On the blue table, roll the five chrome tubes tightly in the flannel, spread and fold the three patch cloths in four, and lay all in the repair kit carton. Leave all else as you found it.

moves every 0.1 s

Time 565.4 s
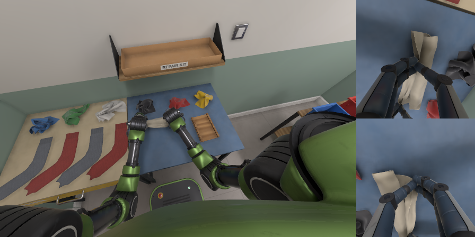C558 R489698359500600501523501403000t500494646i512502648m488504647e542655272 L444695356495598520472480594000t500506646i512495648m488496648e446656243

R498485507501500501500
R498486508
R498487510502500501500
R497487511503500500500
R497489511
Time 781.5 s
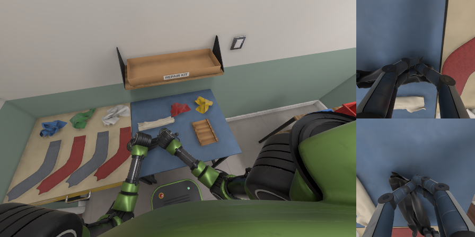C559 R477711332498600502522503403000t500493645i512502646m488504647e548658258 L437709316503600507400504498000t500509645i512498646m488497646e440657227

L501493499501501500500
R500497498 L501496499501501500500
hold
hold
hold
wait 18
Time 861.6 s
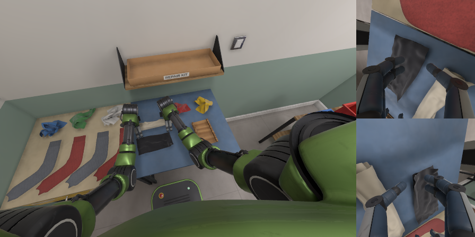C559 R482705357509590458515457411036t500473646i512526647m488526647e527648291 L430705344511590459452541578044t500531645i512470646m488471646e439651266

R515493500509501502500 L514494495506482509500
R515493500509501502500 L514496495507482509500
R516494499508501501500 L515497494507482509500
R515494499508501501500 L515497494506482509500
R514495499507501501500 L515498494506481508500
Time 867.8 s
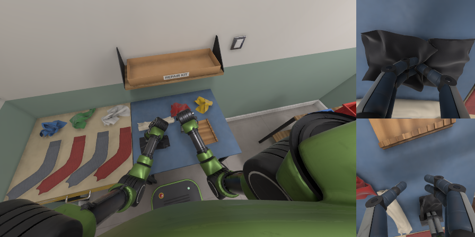C559 R507699354501600494508494400036t500473646i512526647m488526647e545657263 L456719335501600500402501478000t500510644i512498646m488498646e448654257

Li500520489m500520489
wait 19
L500499498
L500497498
L500494499
L499490499
L500487499
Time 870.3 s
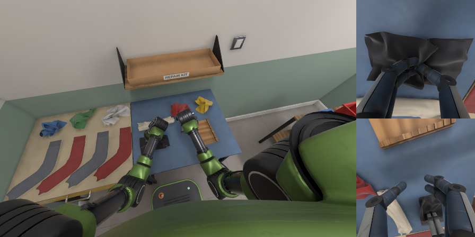C559 R507699354501600494508494400036t500473646i512526647m488526647e545657263 L456718335502600500402501478000t500510644i512498646m488499645e448654256

L500486499
L500486499
L500486499
L500490499
hold
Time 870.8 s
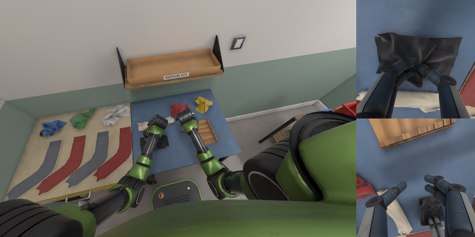C559 R507699354501600494508494400036t500473646i512526647m488526647e545657263 L456712335502600500402502478000t500510644i512498646m488499645e448654256

hold
hold
hold
L499497500501500499500
L499494500501500498500
L499489501502500496500
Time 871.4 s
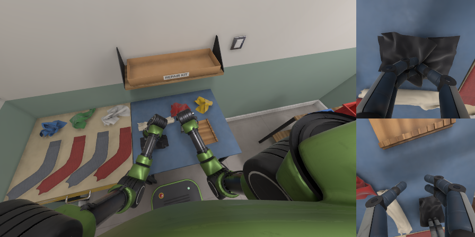C559 R507699354501600494508494400036t500473646i512526647m488526647e545657263 L456711335502600501402503478000t500510644i512498646m488499645e448654256

L499485502503500495500
L499483502504500494500
L498481502504499493500
L498480502504499493500
L498480502504499493500
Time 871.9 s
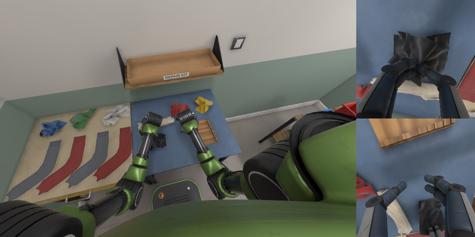C559 R507699354501600494508494400036t500473646i512526647m488526647e546657263 L455703337513599506403514478000t500510644i512498646m488499645e446655254

L499480502505500493500
L499480501505500492500
L499480501505500492500
L499480500504499492500
L499481501504499492500
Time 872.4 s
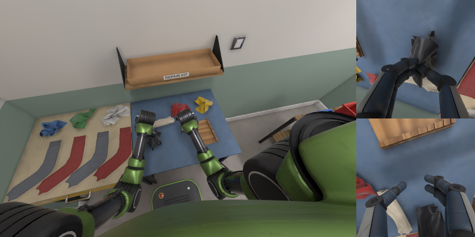C559 R507699354501600494508494400036t500473646i512526647m488526647e546657263 L455694338524596513406526479000t500510644i512498646m488499645e444655251

L499482500504499493500
L499485500503500494500
L499489499502500496500
L500494499
L500497499501500499500
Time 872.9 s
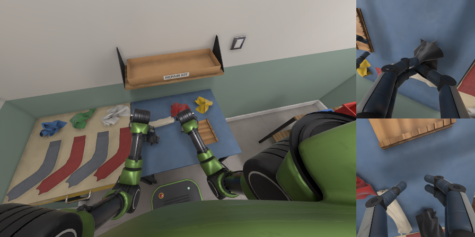C559 R507699354501600494508494400036t500473646i512526647m488526647e546657263 L455689338531594517408534480000t500510644i512498646m488499645e444656250

hold
hold
hold
hold
hold
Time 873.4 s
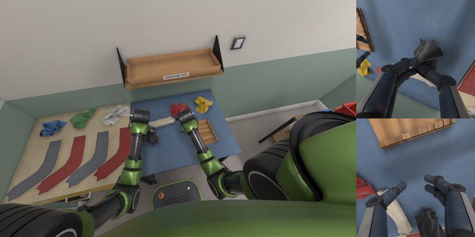C559 R507699354501600494508494400036t500473646i512526647m488526647e546657263 L455689338531594517408534480000t500510644i512498646m488499645e443656250

hold
hold
hold
hold
hold
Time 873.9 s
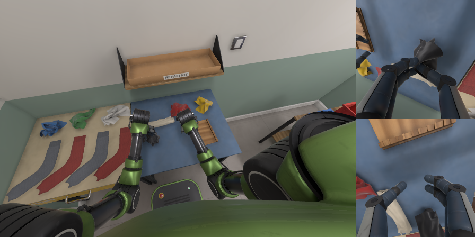C559 R507699354501600494508494400036t500473646i512526647m488526647e546657263 L455689338531594517408534480000t500510644i512498646m488499645e443656250

hold
hold
hold
hold
hold
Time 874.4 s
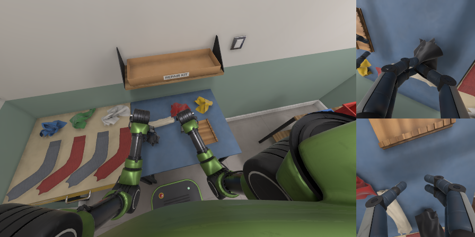C559 R507699354501600494508494400036t500473646i512526647m488526647e546657263 L455689338531594517408534480000t500510644i512498646m488499645e443656250

hold
hold
hold
hold
hold
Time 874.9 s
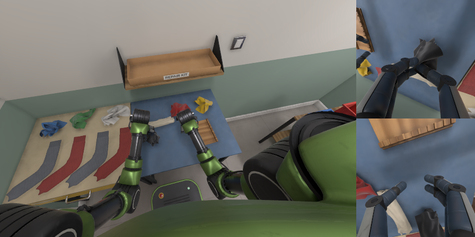C559 R507699354501600494508494400036t500473646i512526647m488526647e546657263 L455689338531594517408534480000t500510644i512498646m488499645e443656250

hold
hold
L500499499501502501500
L499498498502504502500
L498497497504507504500
L497496496505510505500
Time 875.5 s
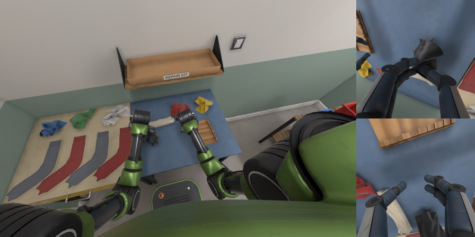C559 R507699354501600494508494400036t500473646i512526647m488526647e546657263 L454689338530594518407532484000t500510644i512498646m488499645e443656249

L496495496506512507500
L495494495506513507500
L495494495507514508500
L495495495507514508500
L495496495507514508500
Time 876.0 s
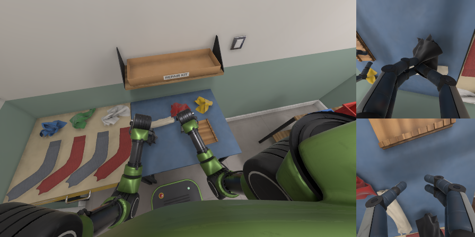C559 R507699354501600494508494400036t500473646i512526647m488526647e546657263 L452687336523595521403523506000t500510644i512498646m488499645e443657243

L495496495507514508500
L495496494507514508500
L495496494507514508500
L495497494507514508500
L495497494507514508500
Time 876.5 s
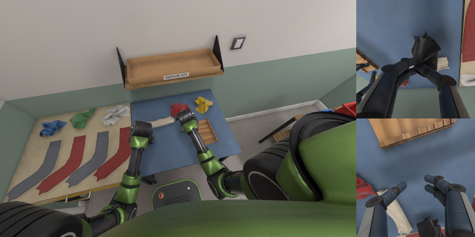C559 R507699354501600494508494400036t500473646i512526647m488526647e546657263 L450685335517595527404509528000t500510644i512498646m488499645e441658234

L494498494507514508500
L494499494507514507500
L494499494506514508500
L494499494505514508500
L493500494504514509500
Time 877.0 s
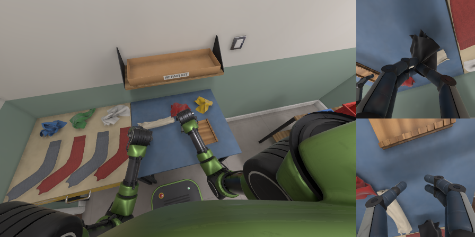C559 R507699354501600494508494400036t500473646i512526647m488526647e546657263 L447685333513594532411496546000t500510644i512498646m488499645e440657225

L493500494503514509500
L492500493503514510500
L491500493503514510500
L491500493503514510500
L491500493503514509500
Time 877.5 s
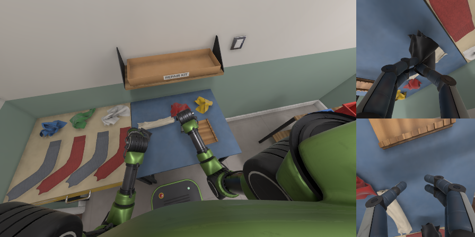C559 R507699354501600494508494400036t500473646i512526647m488526647e546657263 L443685330506594534427480565000t500509644i512498646m488499645e438656217

L492501493503515509500
L492501493503515509500
L492501493503514510500
L493501493503514510500
L494501493503514510500
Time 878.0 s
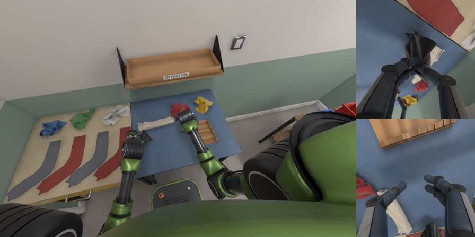C559 R507699354501600494508494400036t500473646i512526647m488526647e546657263 L440686328501593537444470577000t500509644i512498646m488499645e438655209

L495501493503514509500
L496502493503514509500
L498502493503514509500
L501505490503512509500
L503509487502508508500
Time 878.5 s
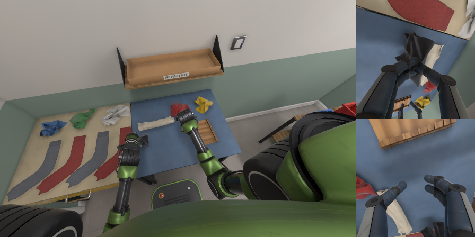C558 R504700354501600494507494400036t500473646i512526647m488526647e542658263 L435687327496591541468460586000t500509644i512498646m488499645e435653202

L504513485502505507500
L504514485502503505500
L503512487501502504500
L502509491501501503500
L502505494
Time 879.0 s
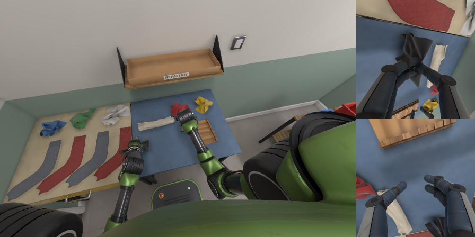C558 R504700354501600494507494400036t500473646i512526647m488526647e542658264 L436692321491589544477455586000t500509644i512498646m488499645e432650196

hold
hold
hold
L500500499
hold
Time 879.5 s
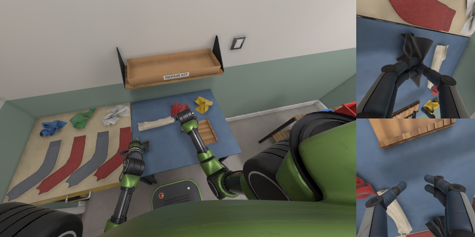C558 R504700354501600494507494400036t500473646i512526647m488526647e542658264 L437693320490589544478455586000t500509644i512498646m488499645e431650195

hold
hold
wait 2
L501499497
L502499493
L503500488
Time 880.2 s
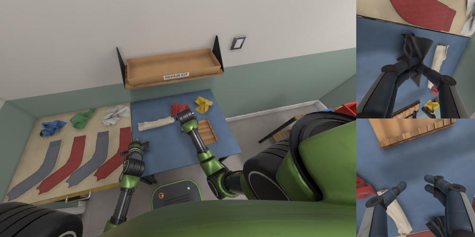C558 R504700354501600494507494400036t500473646i512526647m488526647e542658264 L437693319490589544478455586000t500509644i512498646m488499645e431650195

L504501484
L504502481
L505502480
L505503479
L505504479
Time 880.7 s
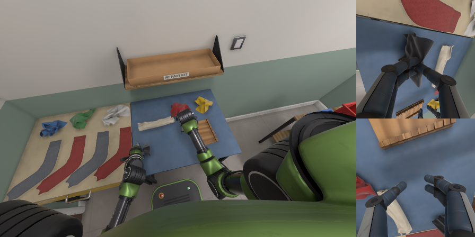C558 R504700354501600494507494400036t500473646i512526647m488526647e542658264 L438694312490589544478455586000t500509644i512498646m488499645e426646189

L505506480
L505507480
L505509481501501500500
L504511482
L504513483501500500500
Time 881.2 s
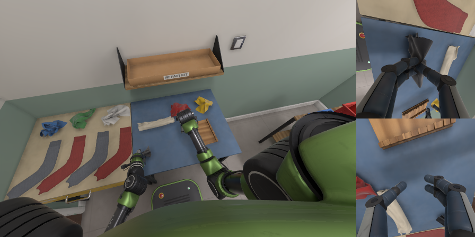C558 R504700354501600494507494400036t500473646i512526647m488526647e542658264 L440698303491589545478454586000t500509644i512498646m488499645e419642184

L504513483501500500500
L504514484502500501500
L504515484502500501500
L504515485502500501500
L504516486502500500500
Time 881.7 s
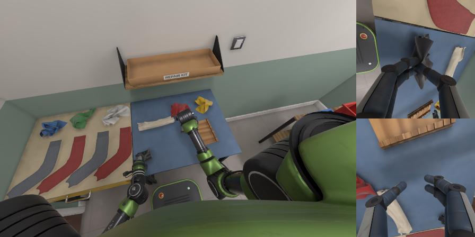C558 R504700355501600494507494400036t500473646i512526647m488526647e542658264 L442705296490587547478451585000t500509644i512498646m488499645e408639185

L503516487
L503517487501500500500
L503518488
L503518489
L503517490
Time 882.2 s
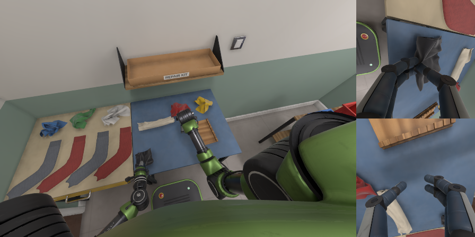C558 R504700354501600494507494400036t500473646i512526647m488526647e543658264 L443712292490587549478450584000t500509644i512498646m488499645e400639190

L503516492
L502513493
L501510495
L501505497
hold
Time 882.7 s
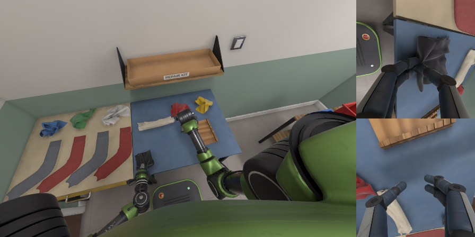C558 R504700354501600494507494400036t500473646i512526647m488526647e543658264 L443717289490587549478450584000t500509644i512498646m488499645e396639195

hold
L501500499
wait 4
L501500499t500476486
L501501498t500481490i500514492m500512493
L501501496t500496497i500498498m500497498
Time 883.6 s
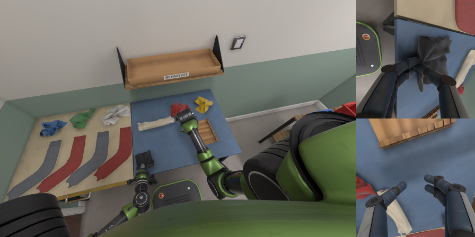C558 R504700354501600494507494400036t500473646i512526647m488526647e543658264 L443718289490587549478450584000t500509644i512498646m488499645e396639196

L501501495t500509501i500485500m500484501
L502500494t500513502i500483501m500482502
L502499494t500514503i500483502m500482502
L502499495t500507501i500492501m500492501
L501499495t500502500
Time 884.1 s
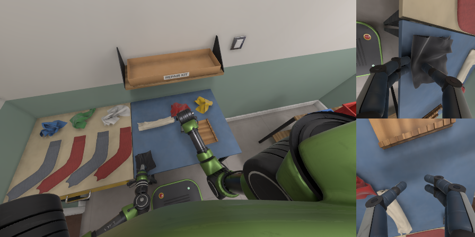C558 R504700354501600494507494400036t500473646i512526647m488526647e543658264 L444718287490587549478450584025t500522646i512480647m488479647e392639199

hold
Lm500501500
hold
hold
R501499504502500500500 L501492499499499500500t500506500i500494500m500494500
R501498509503500501500 L501484498498499499500
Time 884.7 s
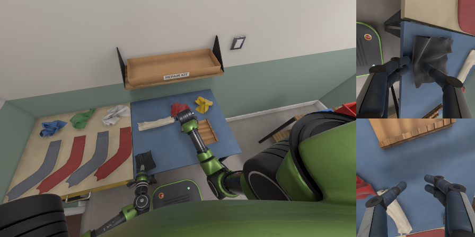C558 R504700355501600495507495400036t500473646i512526647m488526647e543658264 L444717286490587548478451584026t500522645i512479647m488479647e391638200

R501497518505500501500 L500474501495498498500
R501496524506500502500 L500468506492497497500
R502495529507500501500 L501465517490496496500
R502494530506500501500 L501464528489495496500
R502495532506500501500 L501467539488495495500
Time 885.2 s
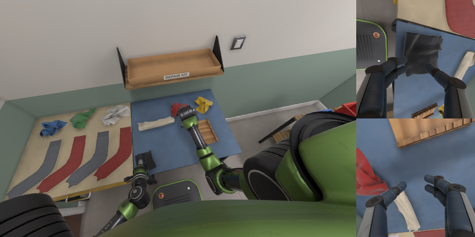C558 R505698365500600503507503400036t500473646i512526647m488526647e541657268 L444705290492593537472463588036t500527645i512474647m488474647e404639188

R501496534506500502500 L501471546488495495500
R501498536505500502500 L501477550489497496500
R500499537505500501500 L502482551491498497500
R499499537505500501500 L504487551493498498500
R499500535505500501500 L505491551494498498500
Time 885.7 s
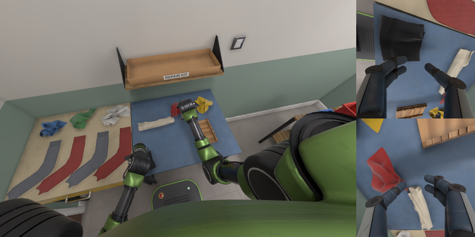C558 R505697380498600510507510401036t500473646i512526647m488526647e538655278 L445696309495597522465478591036t500527645i512474647m488474647e428652202

R499499532505500501500 L507493548495498499500
R499499529505500501500 L507494545495499499500
R499499524 L506496537496499499500
R500499517503500501500 L505497528497499499500
R500498510 L503499516
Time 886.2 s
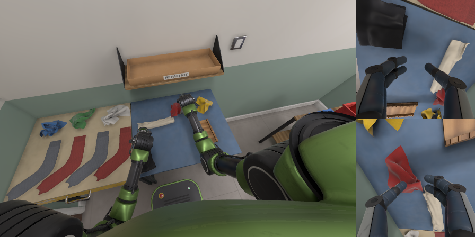C559 R507697393497599515508516402036t500473646i512526647m488526647e538652286 L450693328497599514462486591036t500527645i512474647m488474647e439657222

hold
hold
hold
hold
hold
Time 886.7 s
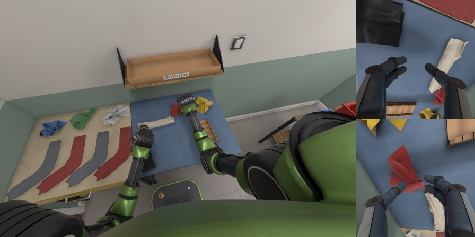C559 R507697395496599517508517402036t500473646i512526647m488526647e538652286 L451693331497599513462487591036t500527645i512474647m488474647e439657225

B500491500
B500477500
B500464500
B500459500
B500463500
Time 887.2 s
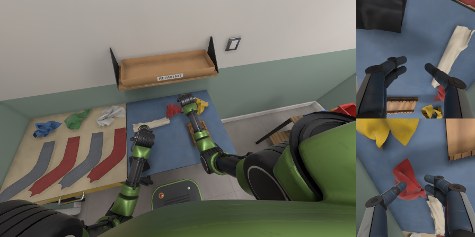C558 R513695397496599517509517402036t500473646i512526647m488526647e547651289 L458691332497599513461487591036t500527645i512474647m488474647e448656227

B500477500
hold
hold
hold
hold
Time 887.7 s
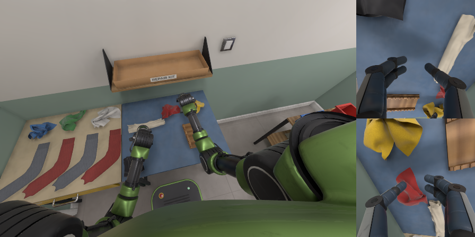C558 R506694395496598517508517402036t500473646i512526647m488526647e539650287 L450690331497599513462487591036t500527645i512474647m488474647e440655225

hold
hold
hold
hold
hold
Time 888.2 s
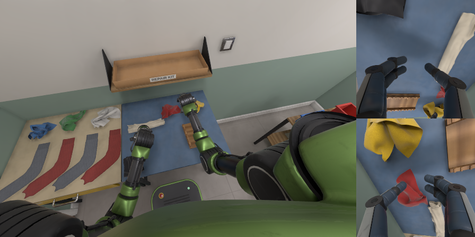C558 R507694395496599517508517402036t500473646i512526647m488526647e538650287 L451690332497599513462487591036t500527645i512474647m488474647e439655226

hold
hold
hold
R499502503499499500500t500501500
R496506508498499499500t500505499i500497500m500497500
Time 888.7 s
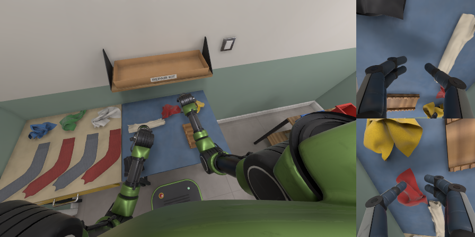C558 R507694396496599516508517402036t500473646i512526647m488526647e539649288 L452690332497599513462487591036t500527645i512474647m488474647e440655226

R493512516495498499500t500502500i500498500m500498500
R490516521493497498500t500505498i500496499m500496499
R489520526491496498500t500499500i500499500m500499500
R489524526490495497500t500499500
R491527522491495497500
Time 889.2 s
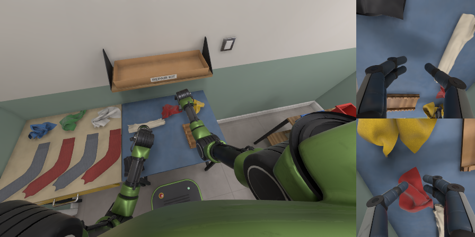C558 R504702405498600505513505401031t500476645i512523646m488523646e534642303 L452690332497599513462487591036t500527645i512474647m488474647e440655226

R493527516493496498500i500501500m500501500
R496523509496498499500
R499518504498499500500
R500510500
hold
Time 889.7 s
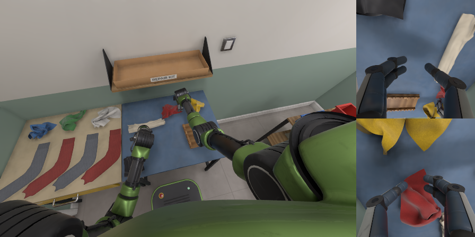C558 R502712409500600498517498401032t500475645i512524646m488524646e531634313 L452690332497599513462487591036t500527645i512474647m488474647e440655226

R500501499
R500500499
hold
hold
hold
R500502499t500501500i500499500m500499500
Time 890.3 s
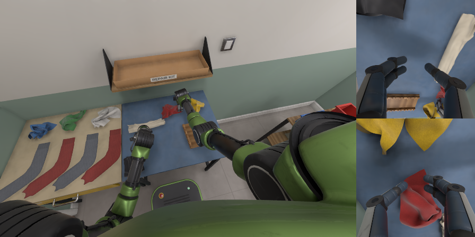C558 R502712409500600498517498401032t500475645i512524646m488524646e531634313 L452690332497599513462487591036t500527645i512474647m488474647e440655226

R499505499t500507498i500495499m500495499
R499507499t500502500i500498500m500498500
R500508499t500508498i500493499m500494499
R500507499t500501500i500499500m500499500
R501506499t500498501i500501501m500501501
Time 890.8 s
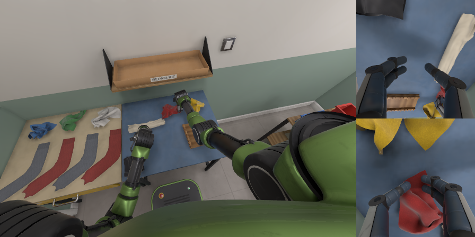C558 R502716409500600498517498401021t500481644i512519646m488520646e530633315 L452690332497599513462487591036t500527645i512474647m488474647e440655226

Ri500503501
R500502499
R500501498m500501500
Rt500498501
Rt500497501
Ri500501500
Rt500497501
hold
Rt500496501
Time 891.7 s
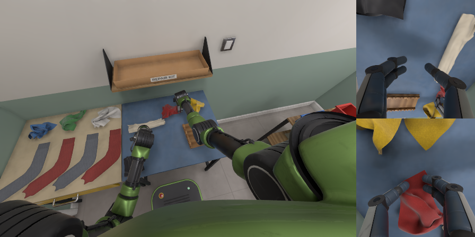C558 R501716410500600498517498401027t500478645i512522647m488522647e530633315 L452690332497599513462487591036t500527645i512474647m488474647e440655226

Rt500502501i500496500m500496500
Rt500504500i500495500m500495500
hold
Rt500505500i500495500m500495500
Rt500504500i500495500m500495500
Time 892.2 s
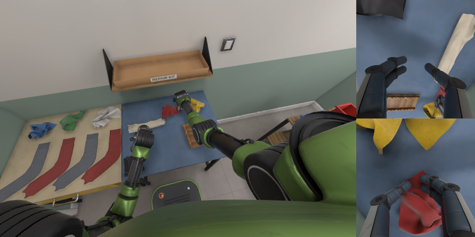C558 R501716410500600499517499401017t500483645i512516647m488516647e530633315 L452690332497599513462487591036t500527645i512474647m488474647e440655226

Rt500504500i500495500m500495500
Rt500504500i500495500m500495500
Rt500504500i500495500m500495500
Rt500504500i500495500m500495500
Rt500504501i500495500m500495500
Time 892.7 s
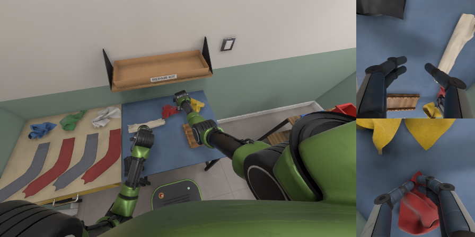C558 R501716410500600498517498401005t500488645i512510647m488510647e530633315 L452690332497599513462487591036t500527645i512474647m488474647e440655226

Rt500504501i500495500m500495500
Rt500504500i500495500m500495500
R501502498t500505500i500495500m500495500
Rt500506500i500494500m500494500
Rt500506498i500495498m500494498
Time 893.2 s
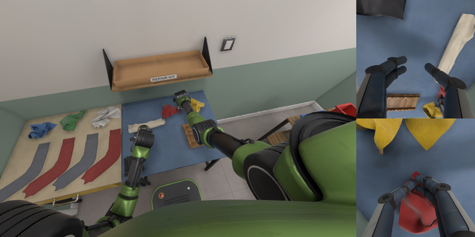C558 R501716410500600499517499401000t500491647i512506648m488506648e530633315 L452690332497599513462487591036t500527645i512474647m488474647e440655226

Rt500517491i500485493m500485493
Rt500528483i500476487m500476487
Rt500530481i500475486m500475486
Rt500528482
Rm500478487
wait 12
R500500497
R501497497
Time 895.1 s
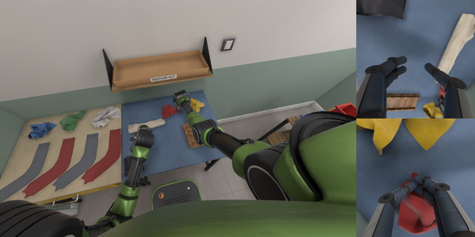C558 R502716410500600498517498401000t500494645i512503647m488502647e530633315 L452690332497599513462487591036t500527645i512474647m488474647e440655226

R501493496
R501488496
R501483495
R501480494
R501480494
